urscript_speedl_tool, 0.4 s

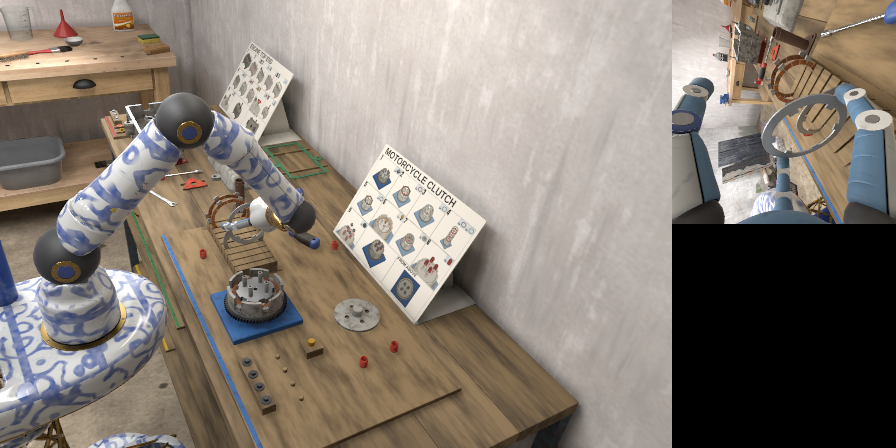R -165 751 1160, -52 44 73, 7 87 -48, 137, tips 0 -88 143, 62 35 149, -62 34 149. Base. Camera 919, 4 56 83, 100 -7 0

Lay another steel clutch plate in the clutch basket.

speedl(in_tool([-0.026, -0.034, -0.053, -0.65, 0.00, -0.28]), a=5)
rq_move(36)
set_thumb([0.000, 0.000, 0.000])
set_index([0.000, 0.000, 0.000])
set_middle([0.000, 0.000, 0.000])
set_base([0.000, 0.000, 0.000])
